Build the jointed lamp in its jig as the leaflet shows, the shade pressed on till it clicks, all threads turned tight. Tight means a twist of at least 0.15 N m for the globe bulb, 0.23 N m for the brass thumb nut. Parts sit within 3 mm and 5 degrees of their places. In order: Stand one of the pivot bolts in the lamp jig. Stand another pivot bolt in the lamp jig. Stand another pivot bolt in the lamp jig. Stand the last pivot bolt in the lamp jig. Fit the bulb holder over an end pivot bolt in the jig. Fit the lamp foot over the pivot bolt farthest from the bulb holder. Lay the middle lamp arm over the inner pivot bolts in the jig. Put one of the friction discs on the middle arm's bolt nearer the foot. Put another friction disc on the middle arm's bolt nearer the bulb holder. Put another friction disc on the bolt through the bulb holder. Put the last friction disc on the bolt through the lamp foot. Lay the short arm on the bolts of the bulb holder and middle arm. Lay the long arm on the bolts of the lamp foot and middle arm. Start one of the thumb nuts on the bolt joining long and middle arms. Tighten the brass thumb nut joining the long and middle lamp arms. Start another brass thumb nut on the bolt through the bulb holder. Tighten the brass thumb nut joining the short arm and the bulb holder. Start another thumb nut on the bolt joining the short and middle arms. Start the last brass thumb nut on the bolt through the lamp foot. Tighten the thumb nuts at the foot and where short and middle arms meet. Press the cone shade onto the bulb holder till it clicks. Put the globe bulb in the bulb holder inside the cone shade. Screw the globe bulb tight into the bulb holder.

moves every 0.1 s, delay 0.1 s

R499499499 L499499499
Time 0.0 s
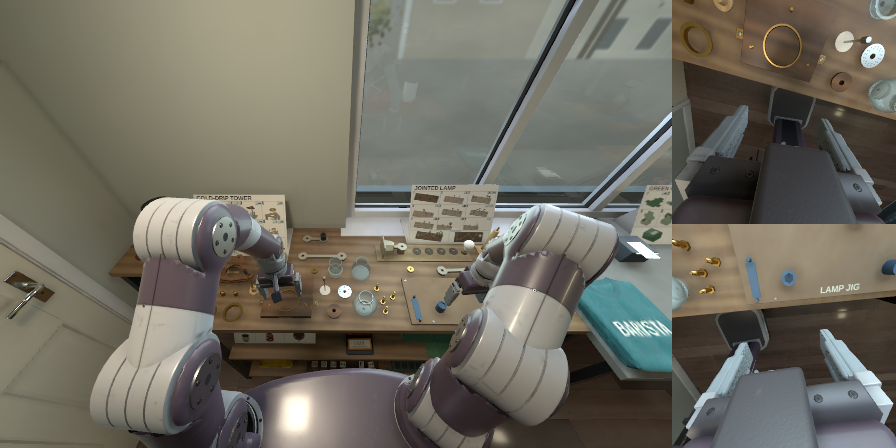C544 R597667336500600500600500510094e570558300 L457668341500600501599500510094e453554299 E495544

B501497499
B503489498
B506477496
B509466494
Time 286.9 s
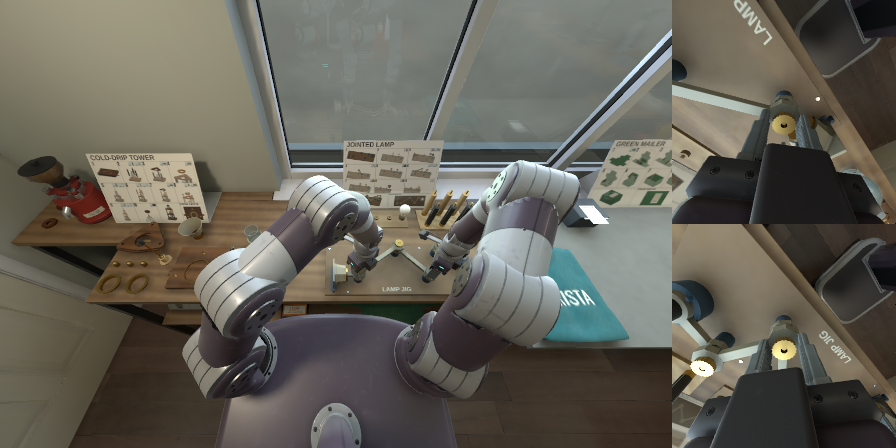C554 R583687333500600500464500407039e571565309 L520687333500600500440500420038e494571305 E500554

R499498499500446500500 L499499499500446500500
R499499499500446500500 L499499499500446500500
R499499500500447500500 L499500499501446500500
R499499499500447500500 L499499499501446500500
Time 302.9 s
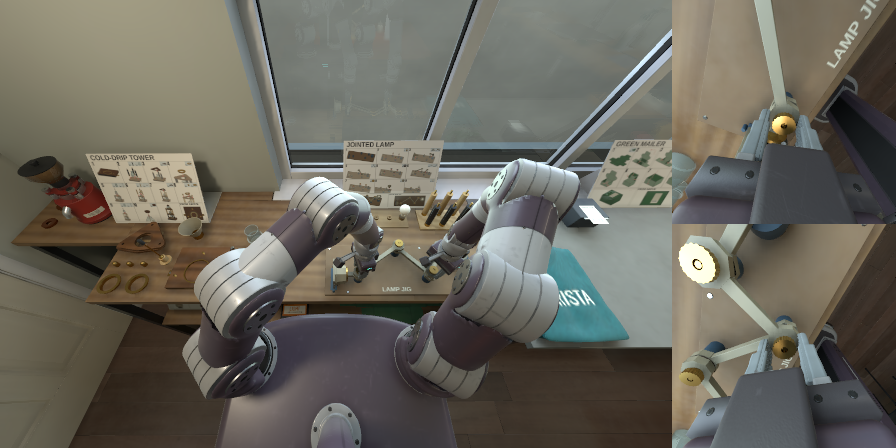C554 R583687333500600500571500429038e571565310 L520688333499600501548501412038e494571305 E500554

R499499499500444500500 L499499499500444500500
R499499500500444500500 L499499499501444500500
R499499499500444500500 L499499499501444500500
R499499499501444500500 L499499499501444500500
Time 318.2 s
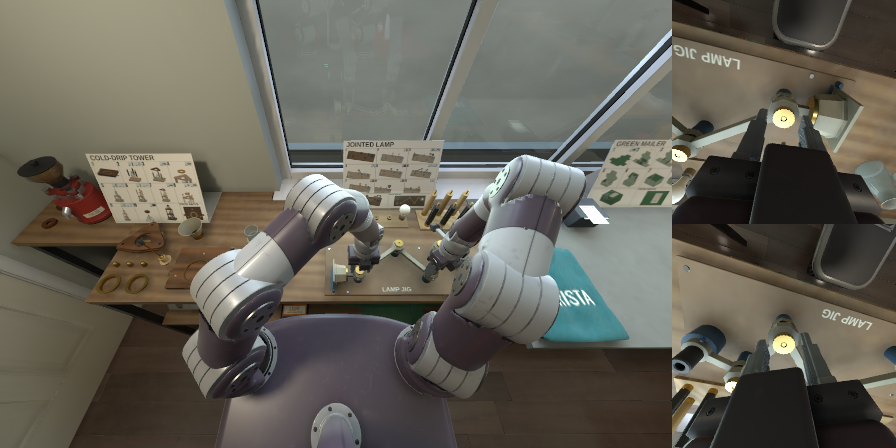C554 R583682333500600500416500446045e570561308 L518683334500600500401500489044e490567305 E500554

R498480497500463500500 L461486508498474499500
R498480495500460500500 L456492510498473499540
R499482491500461500500 L453496510498472499540
R499487488500465500500 L453498510498471499540
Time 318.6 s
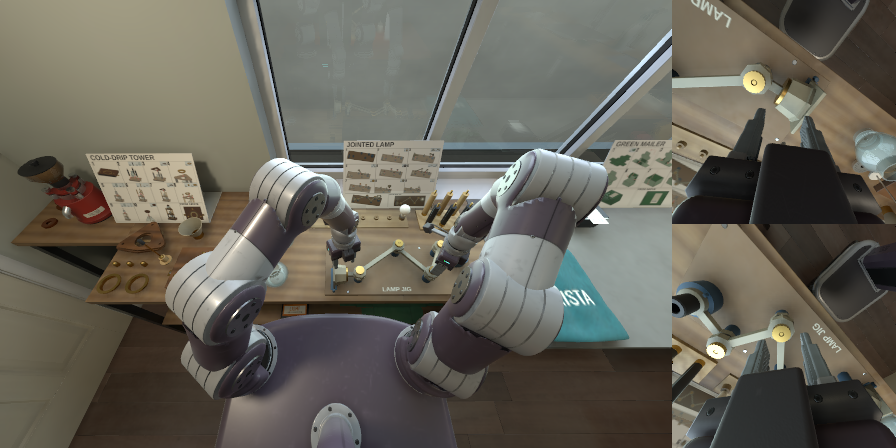C554 R583674331500600500458500409045e568555303 L501678338503600497413502451081e479562307 E500554

R499493489500473500500 L453499510498471499513
R499498492499482500500 L453500511498472499500
R499500496499491500500 L452500511498472499500
R499500499500497500500 L452500511498471500500
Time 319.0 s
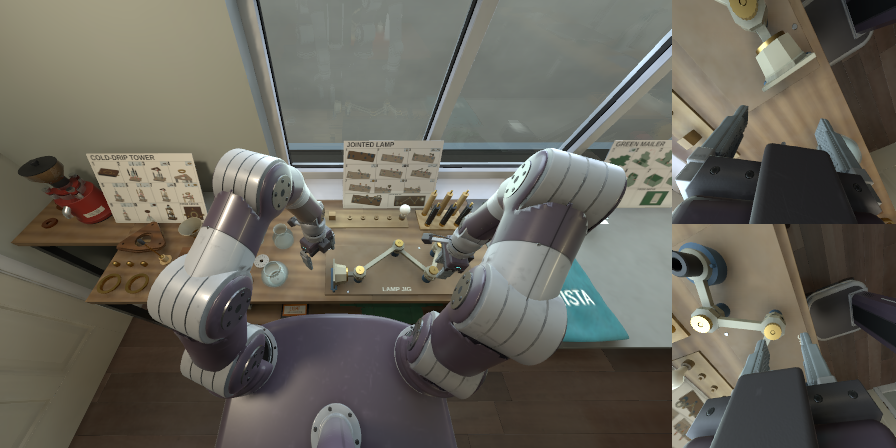C554 R583673328500600500486500401045e568554301 L481678343507600496440501420094e466561311 E500554

L453499511499471500500
L453499511499472499500
R499499498 L453500511500472499500
L453500512500472499500
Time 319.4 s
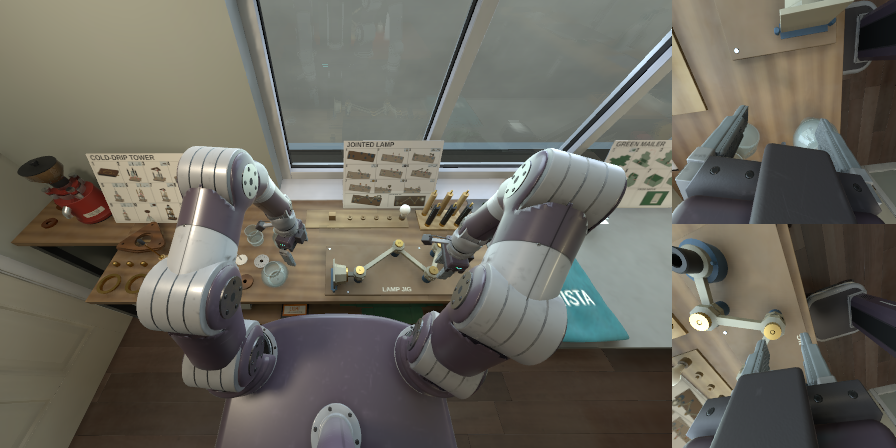C554 R583673328500600500486500401045e568554300 L461678348511599498478501402094e453561313 E500554

L453500512501471498500
L452500512501471498500
L452500512501471499500
L453499513501472499500
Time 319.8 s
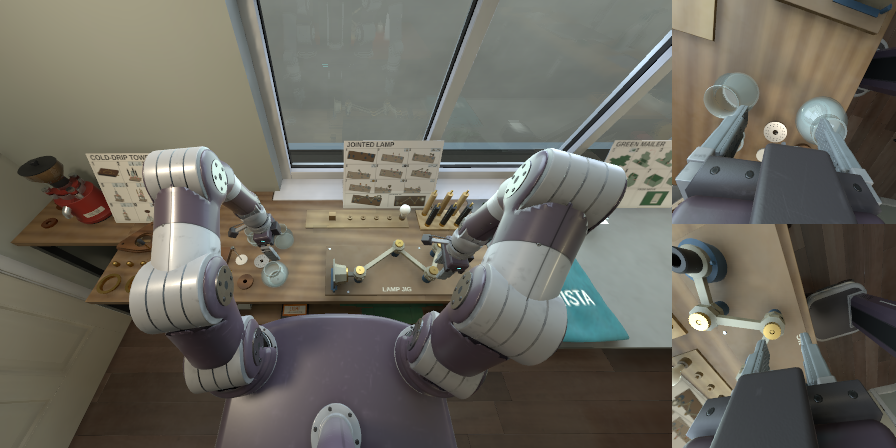C554 R583673328500600500486500401045e568554300 L441678354514599505521502402094e440562313 E500554

L453499513501472499500
L452500513501471498500
L452500513501471498500
L452499512501471498500
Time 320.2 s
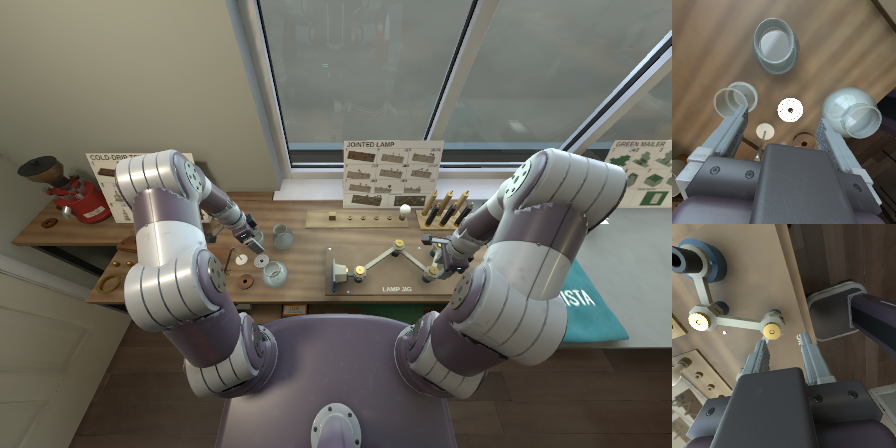C554 R583673328500600500486500401045e568554300 L421678359514598512559501419094e429565313 E500554

L452499512501472499500
L451499513502472500500
L451499513502471500500
L451499513503471500500
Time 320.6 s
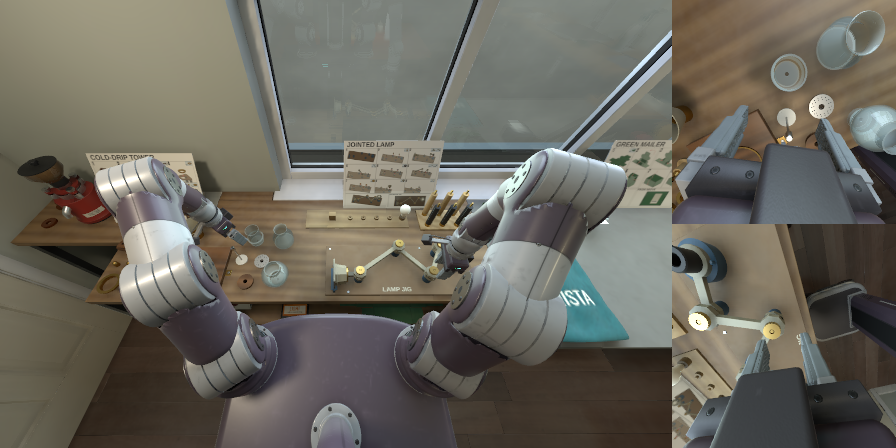C554 R583673328500600500486500401045e568554300 L400677365510598519587500450094e419569313 E500554

L451499513503471501500
L451499512503472501500
L451500512503472501500
L451501512503471501500
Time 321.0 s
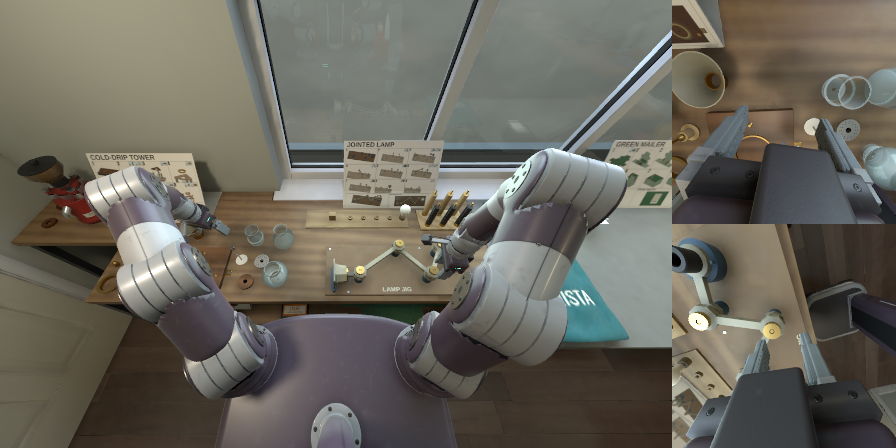C554 R583673328500600500486500401045e568554300 L379677370501597525599502490094e411575314 E500554

L450502512503471501500
L451504512503471501500
L455509511503472501500
L461514509503475501500
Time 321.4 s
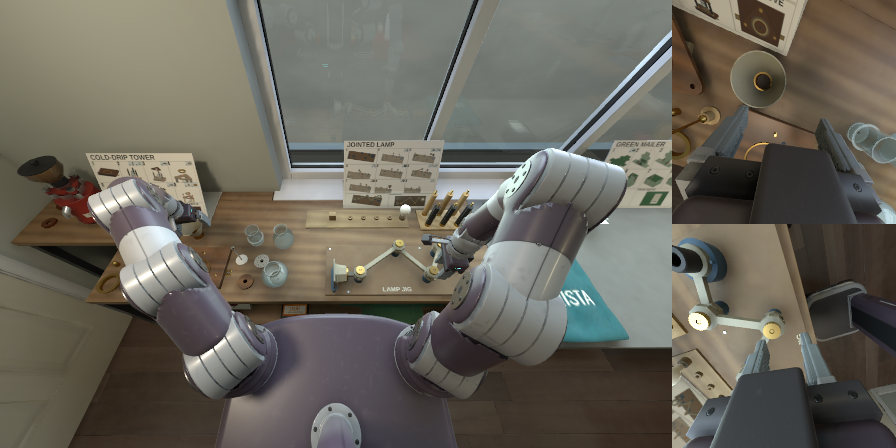C554 R583673328500600500486500401045e568554300 L359680375490596527595501532094e403585316 E500554

L473516506502481501500
L486514503502487501500
L495508500501493501500
hold
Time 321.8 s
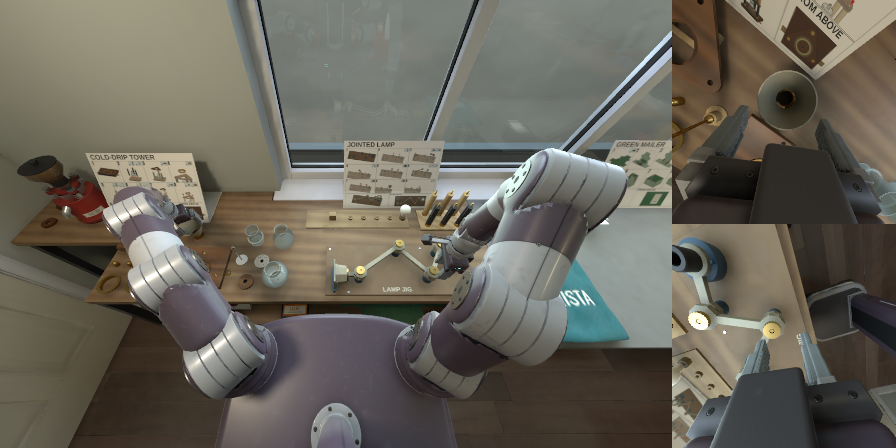C554 R583673328500600500486500401045e568554300 L351686377485595526586500551094e401594317 E500554

hold
hold
L501499500
hold
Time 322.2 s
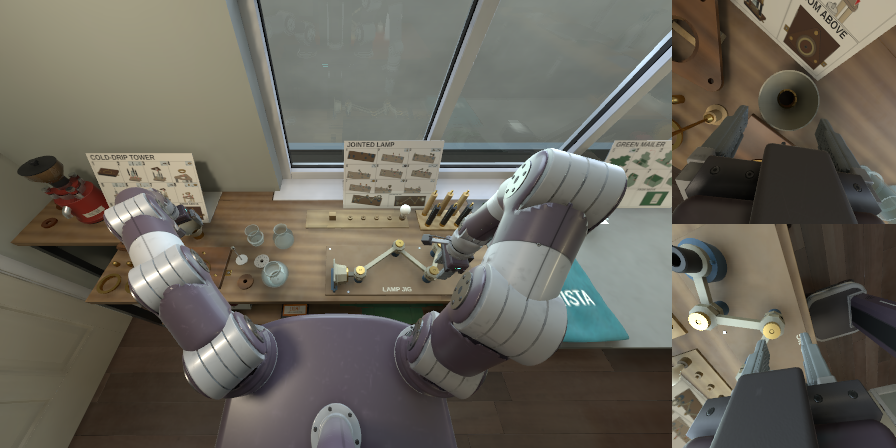C554 R583673328500600500486500401045e568554300 L351686377484595526586501551094e401594318 E500554

R502500499
hold
hold
hold
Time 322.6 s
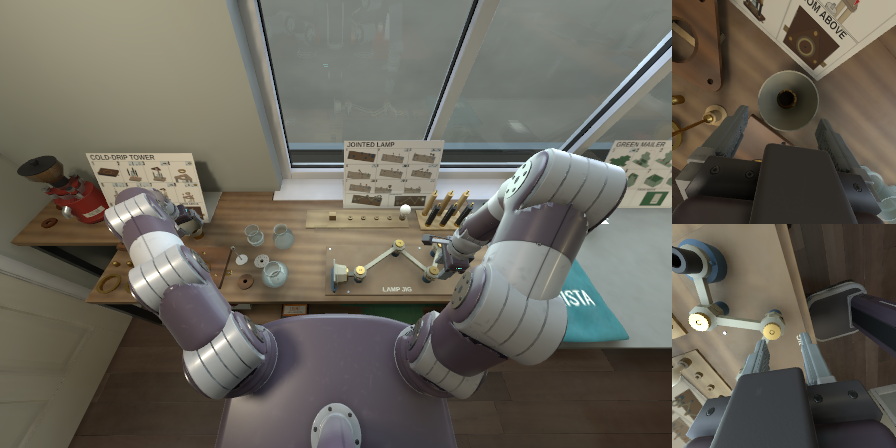C554 R584673328500600500486500401045e568554300 L351686377484595526586501551094e401594318 E500554

L502505497
L504512496
L505516497
L504516500501500499500
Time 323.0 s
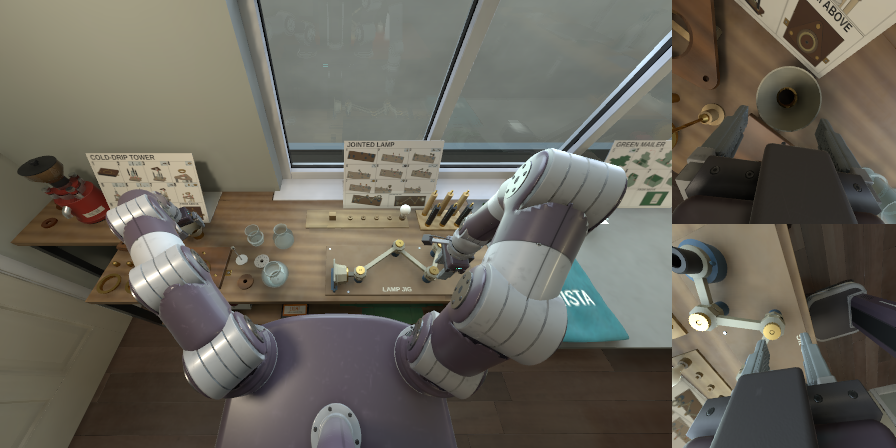C554 R584673328500600500486500401045e568554300 L353690376484595526586501551094e401596318 E500554

L500511504
L495504508
L494500511
L494500511
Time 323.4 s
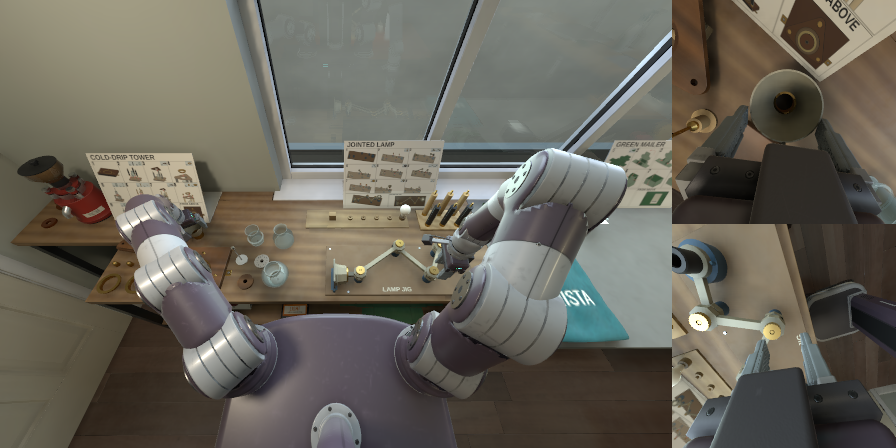C554 R584673328500600500486500401045e569554300 L351694379485595526586499551094e400602320 E500554

L494500510500500501500
L495499509
hold
L500499501
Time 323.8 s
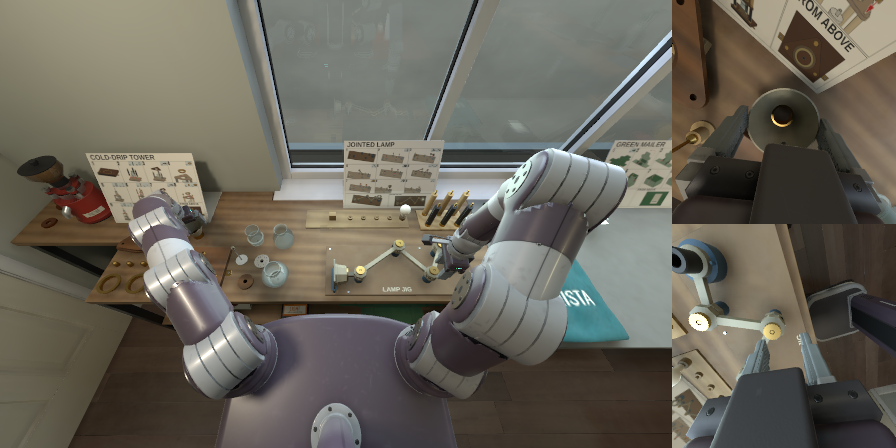C554 R584673328500600500486500401045e569554300 L349694383485595526586500551094e400609321 E500554

hold
hold
L500499499500500500460
L500499499500500500460
L501499498500500500460
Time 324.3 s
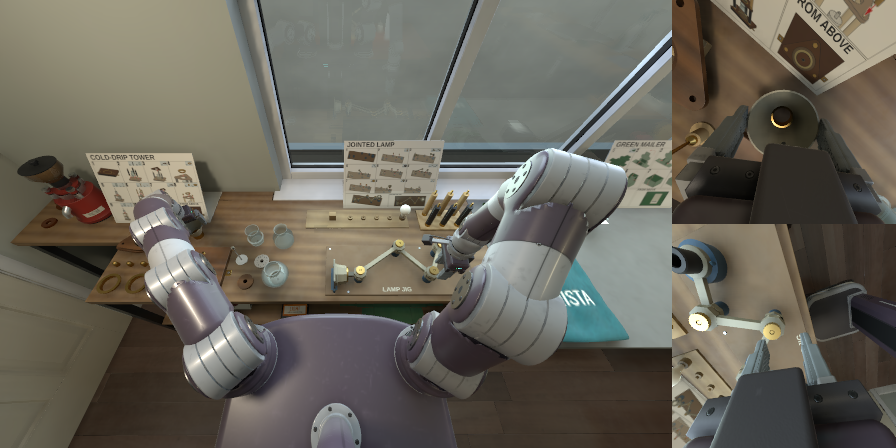C554 R584673328500600500486500401045e568554300 L349694383485595526586500551089e399609321 E500554

L501498498500500500490
L501498499500500500490
L500498499500500500490
L501499499
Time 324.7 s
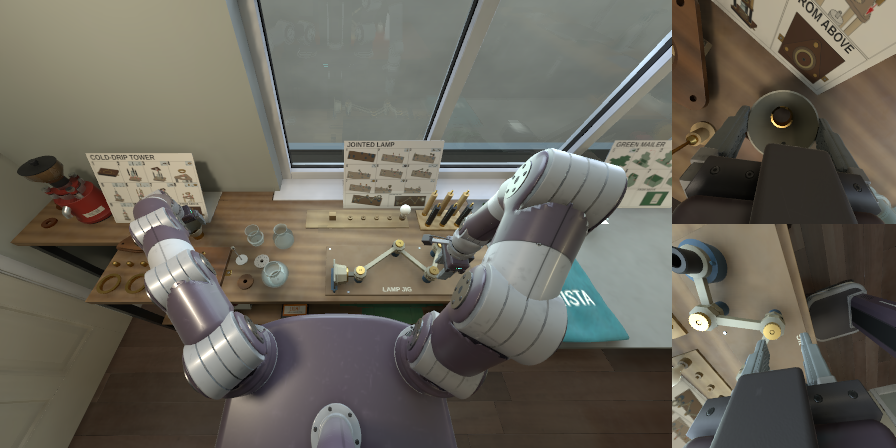C554 R584673328500600500486500401045e569554300 L349694383485595526586500551089e399609321 E500554

L501499499
hold
hold
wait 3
L502498499
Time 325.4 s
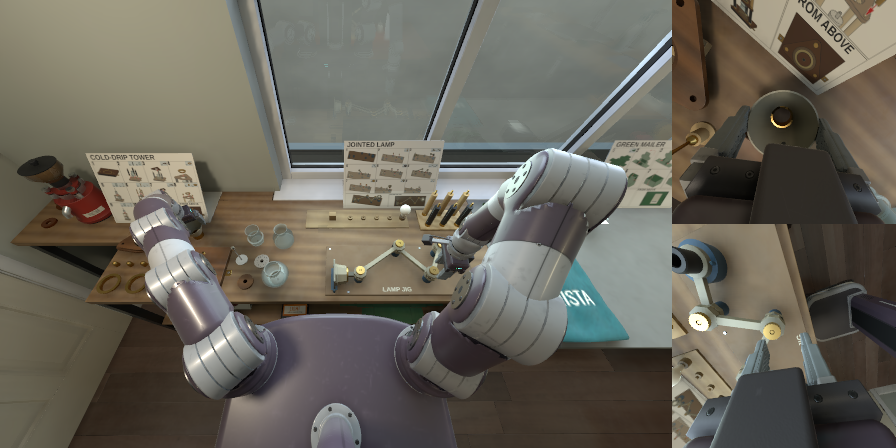C554 R584673328500600500486500401045e569554300 L349694383485595526586500551089e399609321 E500554

hold
L502498499
hold
hold
L501490499
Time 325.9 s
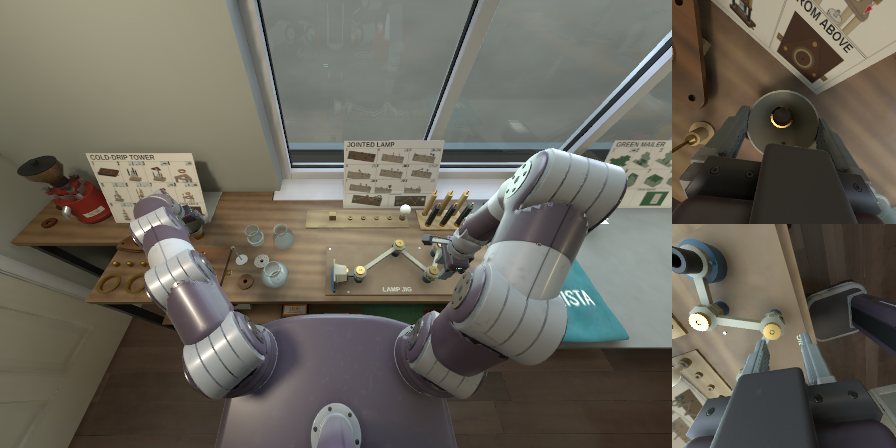C554 R584673328500600500486500401045e569554300 L349694383485595526586500551089e400609321 E500554

L501480499
L501467498
L501457498
L501452498
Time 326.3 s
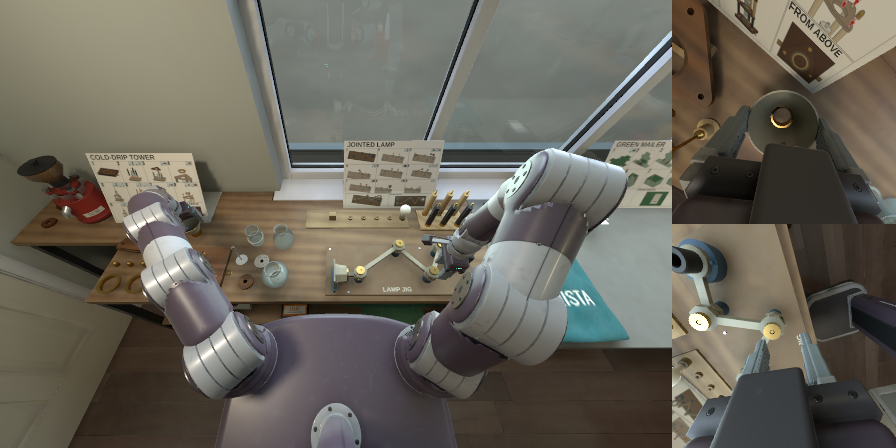C554 R584673328500600500486500401045e569554300 L349685383485595526586500551089e401598320 E500554

L501454498500500500500
L501464498
L501476498
L501487499
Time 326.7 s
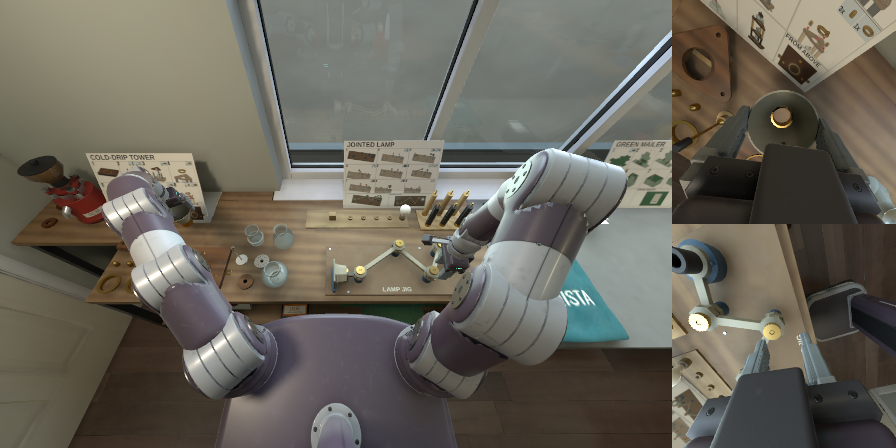C554 R584673328500600500486500401045e568554300 L349668383485595526586500551089e402589318 E500554

hold
hold
hold
B500499500
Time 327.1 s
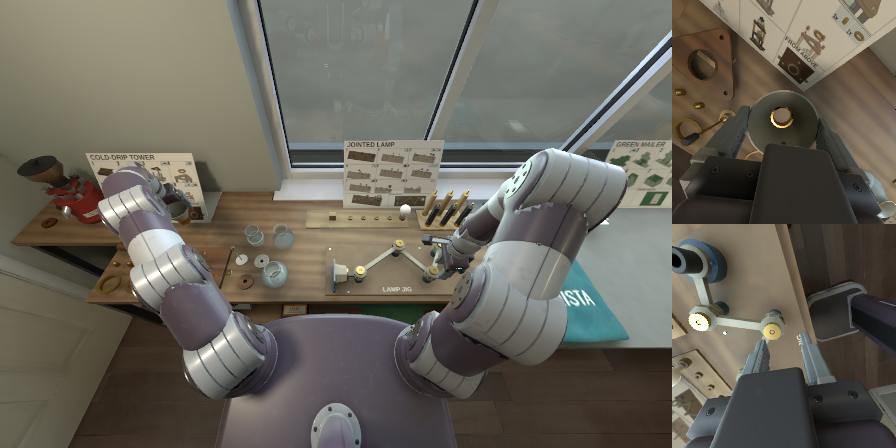C554 R584673328500600500486500401045e569554300 L349666383485595526586500551089e402589318 E500554

B500492500
B500480500
B500466500
B500453500
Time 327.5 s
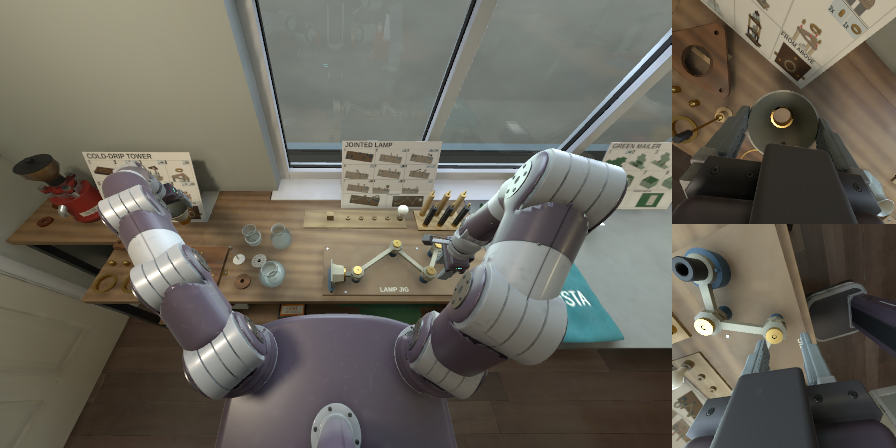C554 R585672328501600500486500401045e572554300 L351667383485595526586499551089e405588318 E500554

B500444500
B500440501
B500439501
B500443500
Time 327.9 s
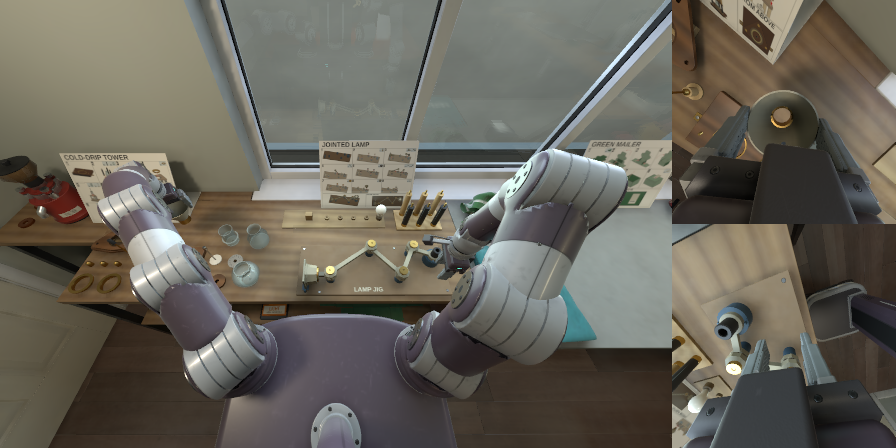C554 R583673328500600500486500401045e568554300 L349666383484595526586500551089e401588318 E500554

L498500499 B500450500
R499499499 B499460500
B499473500
B500488500
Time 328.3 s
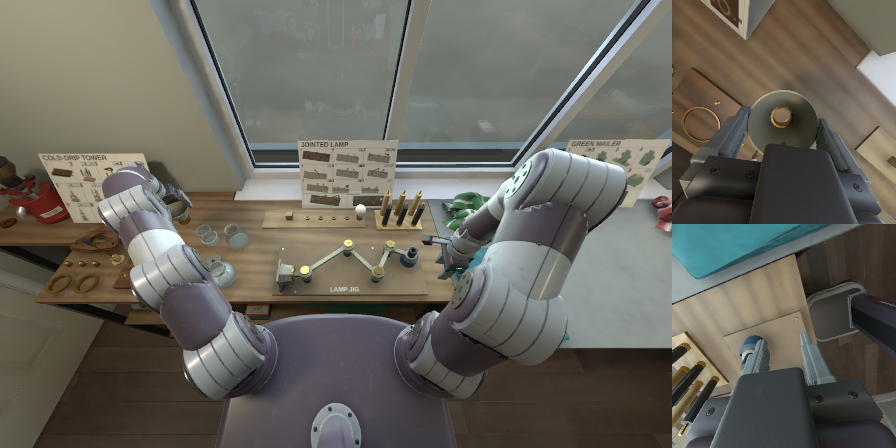C554 R583673328499600500486500401045e566554300 L348665383484595526586500551089e400589318 E500554

hold
hold
hold
hold
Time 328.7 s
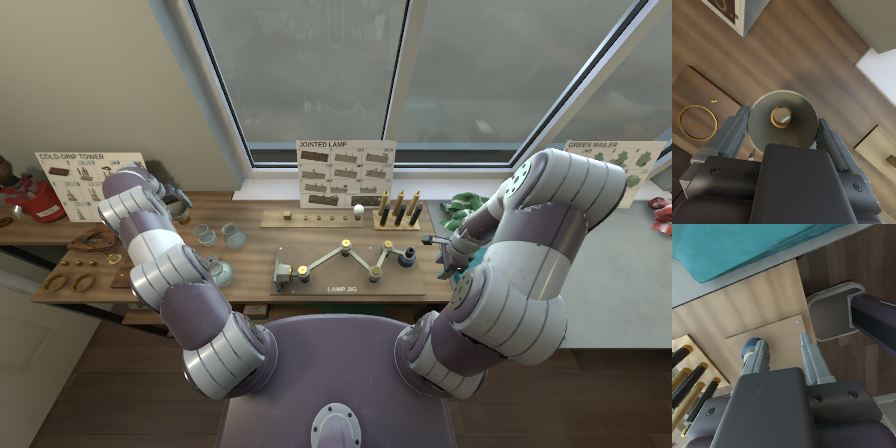C554 R584673328500600500486500401045e570554300 L350667383485595526586500551089e403589318 E500554

hold
hold
hold
hold
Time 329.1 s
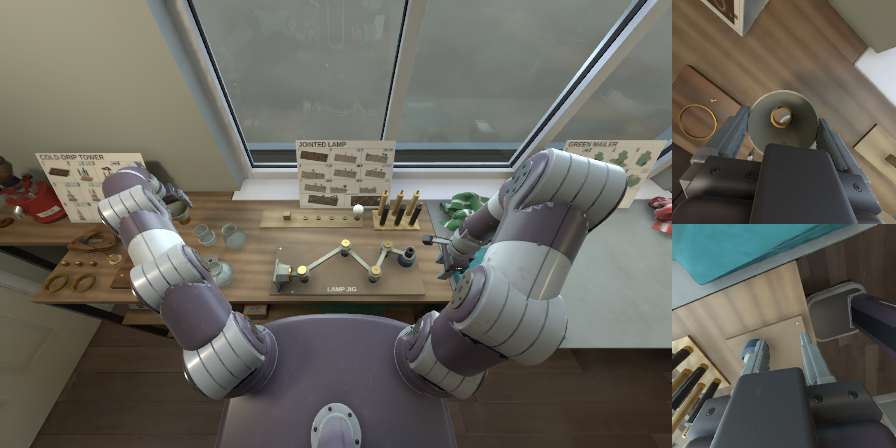C554 R584673328500600500486500401045e568554300 L349666383485595526586500551089e402589318 E500554

R506495497 L508494498500502500500
R515491494 L518490497500504500500
R528492489 L533489494500506500500
R539495484 L546493492500508500500
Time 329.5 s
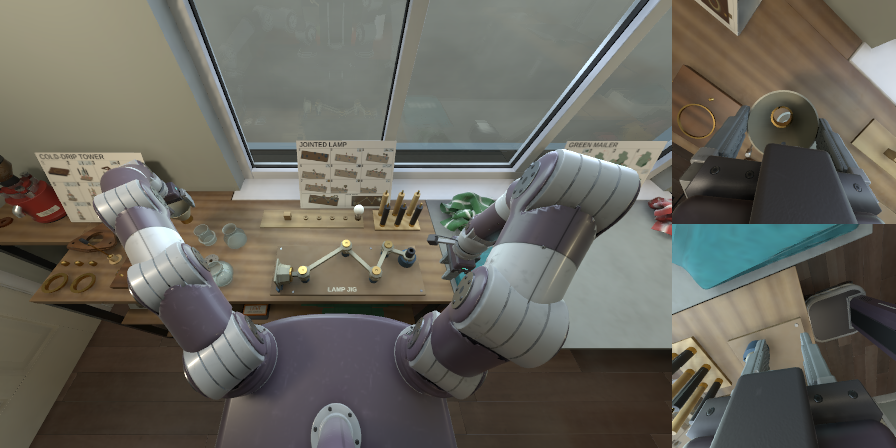C554 R590670326500600500486500401045e572553297 L357664382486595527589500546089e406581317 E500554

R546497482 L554496492500509500500
R548499481 L557498492499510499500
R549500481 L557499492499510499500
R549500480 L556500492500510499500
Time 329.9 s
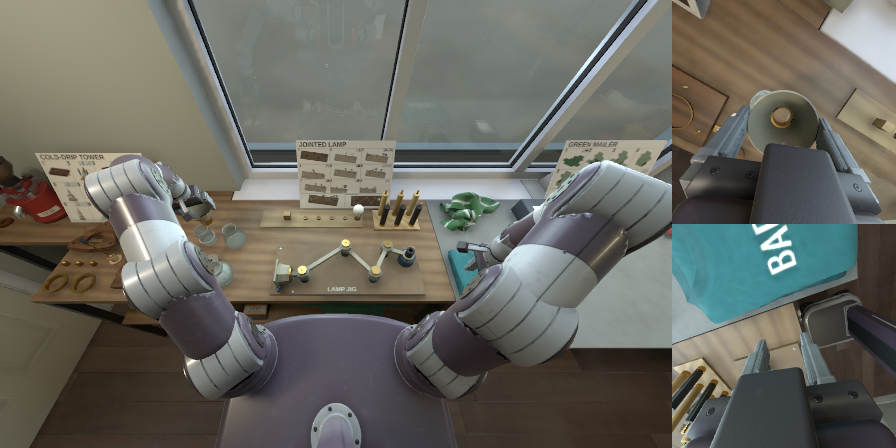C554 R609670319499600501486501401045e581555293 L379663380489595529594501533089e417568314 E500554

R546502481 L556500491500510499500
R542504483 L556499491499511499500
R531506487 L556499492499511499500
R518507492 L556500492500510499500
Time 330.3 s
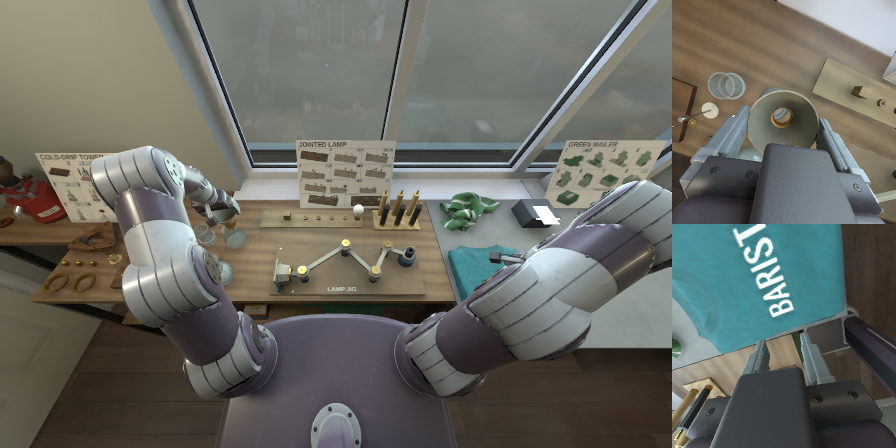C554 R626671313499600501486501401045e591559290 L403663377493595530598501518089e428561312 E500554

R508505496 L556500492500510499500
L555500492499511499500
L555500492499511499500
L555500492500510499500
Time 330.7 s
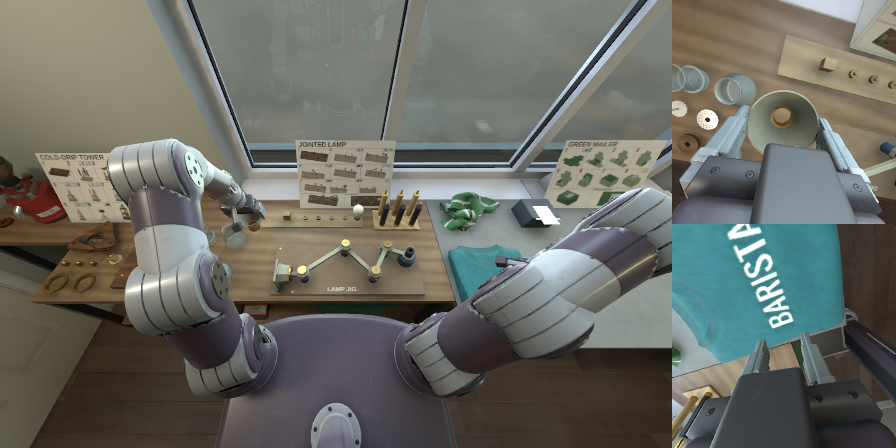C554 R628673312500600500486500401045e593561290 L427663374498595530600501504089e439556310 E500554

L555499492500510499500
L556499492500510499500
L556499492500511499500
L555499492499511499500
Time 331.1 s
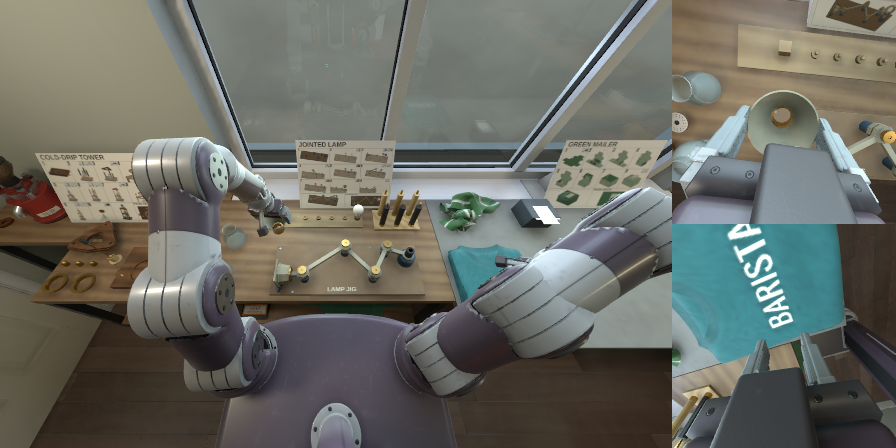C554 R628673312500600500486500401045e592561290 L451663371502595531599501489089e450554308 E500554

L555499492499510499500
L555499493500510499500
L555499493500511499500
L556499492500511499500
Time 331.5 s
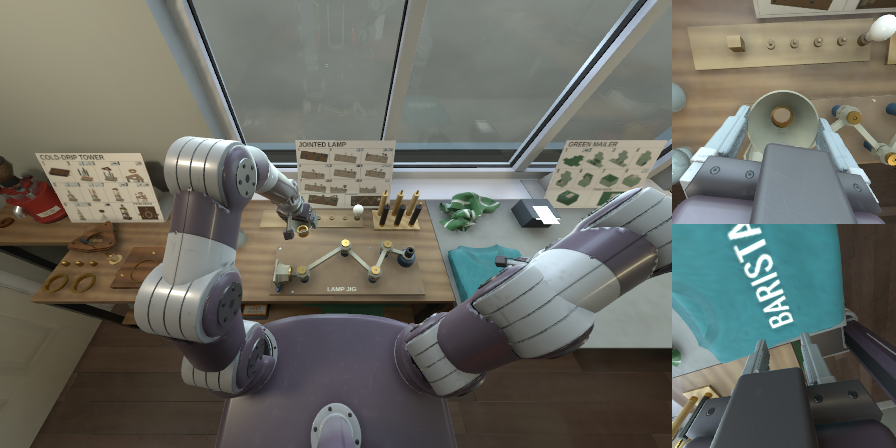C554 R628673312500600500486500401045e592561290 L475663368507595529597501474089e461554307 E500554

L556499492500510499500
L555499492500510499500
L555499492500510499500
L556499492500510499500
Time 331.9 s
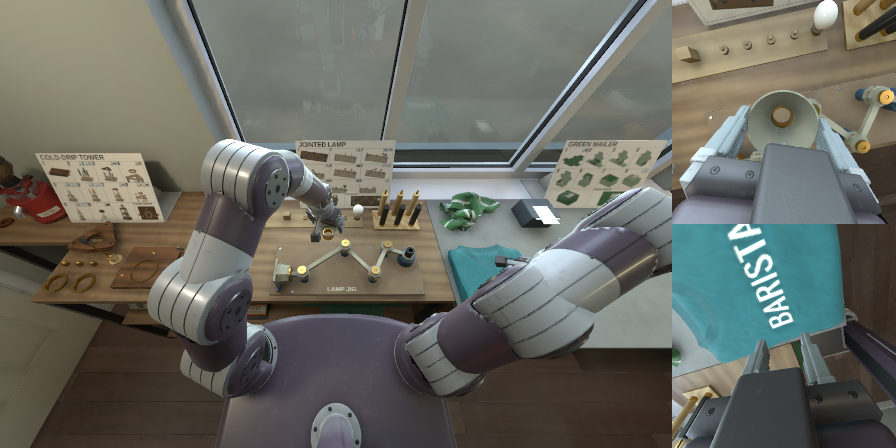C554 R628673312500600500486500401045e592560290 L498663364511596528592501460089e472555306 E500554

L556499492500510499500
L555499492500511499500
L555499492500511499500
L556499492500510499500
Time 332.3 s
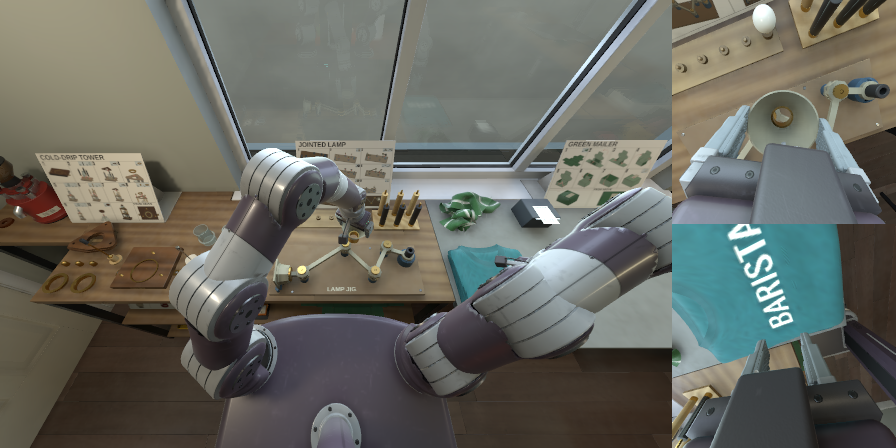C554 R628673312500600500486500401045e592560290 L522663361515596525584501446089e483559306 E500554

L556498492500510498500
L556498492500511498500
L556499492500511499500
L556499492500510499500
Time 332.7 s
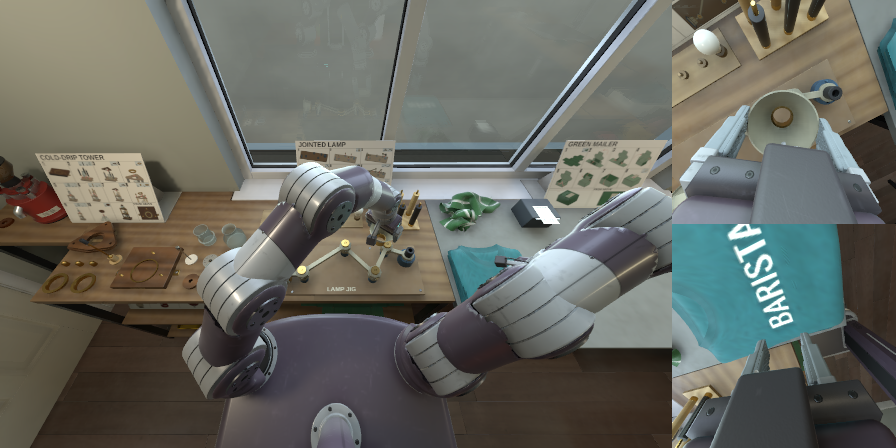C554 R628673312500600500486500401045e592560290 L546663358519596522575500434089e494566305 E500554

L553500493500510499500
L549502493500509499500
L536506494501507499500
L522507496501505499500
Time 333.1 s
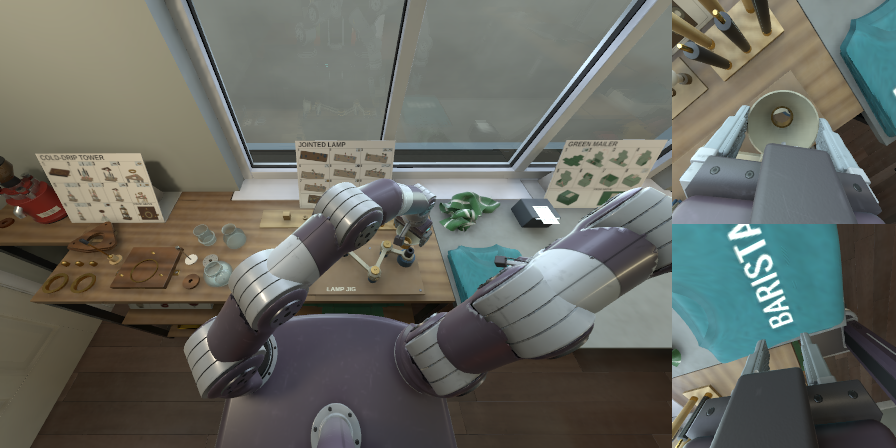C554 R628673312500600500486500401045e591560290 L566665355521596520567501425089e504576305 E500554

L510504498
L503501499
hold
L499499499
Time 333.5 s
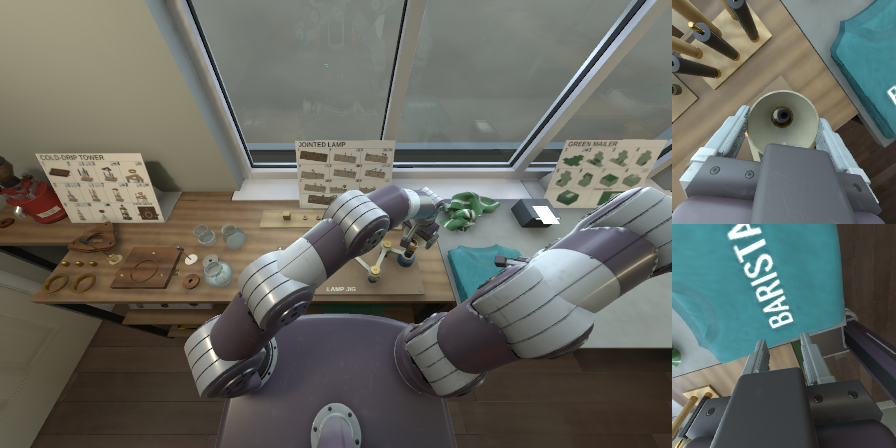C554 R628673312500600500486500401045e592560290 L569666355523595520565500424089e506578306 E500554

hold
hold
R498498499 L498499499
L497499499
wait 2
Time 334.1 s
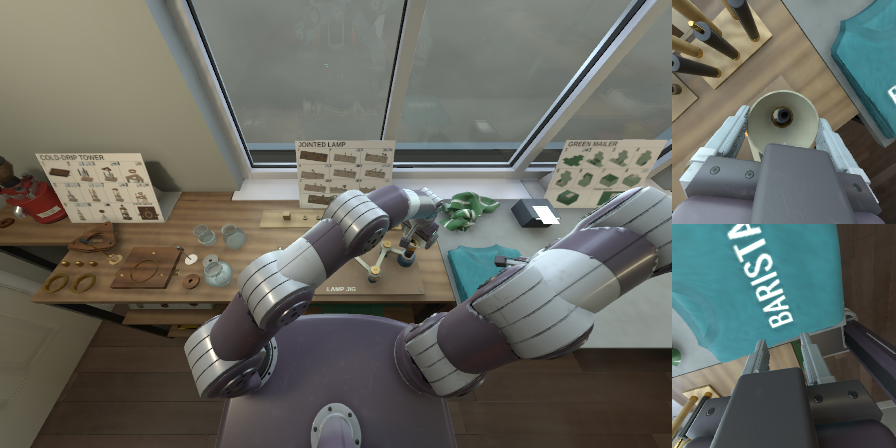C554 R628673312500600500486500401045e591560290 L568666355522595520565500424089e506578306 E500554

hold
L500501496
L501504494
L501507494
L500507496
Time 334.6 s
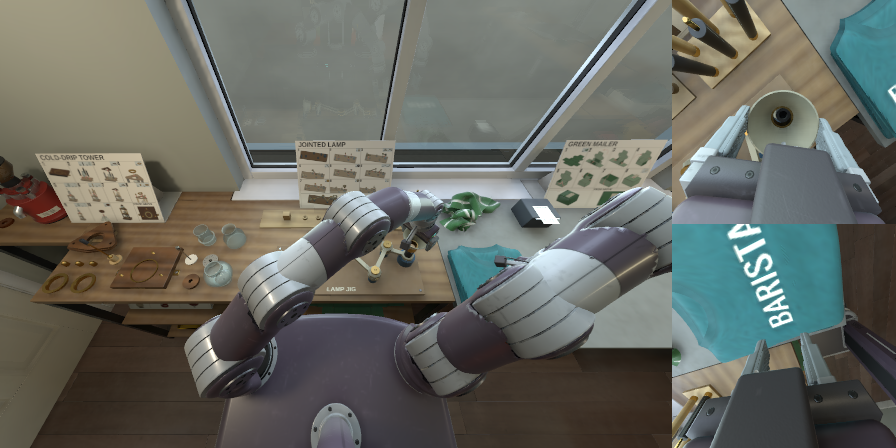C554 R628673312500600500486500401045e591560290 L569668354522595520565500424089e507579305 E500554

L499504498
hold
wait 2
L499500499
L499502499
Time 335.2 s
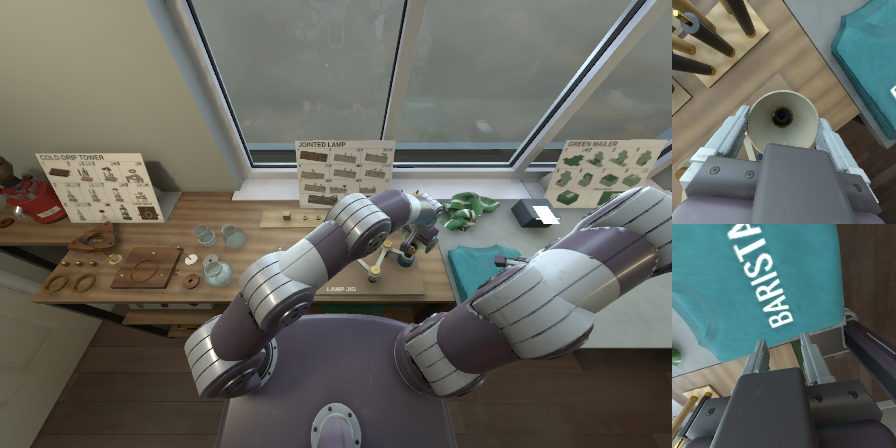C554 R628673312500600500486500401045e591560290 L569670353522595520565500424089e507580305 E500554

L499503499
L499504499
L499505499
L499504499
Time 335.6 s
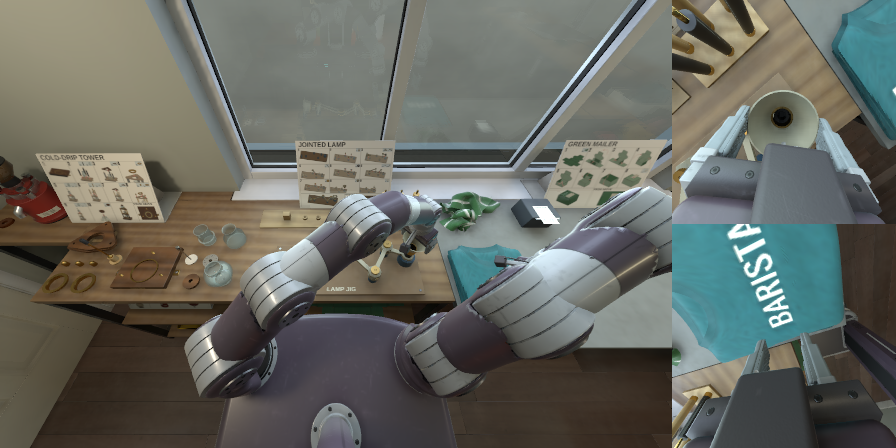C554 R628673312500600500486500401045e591560290 L569672353522595520565500424089e508581306 E500554

L499503499
L499504499
L499504499
L499504499
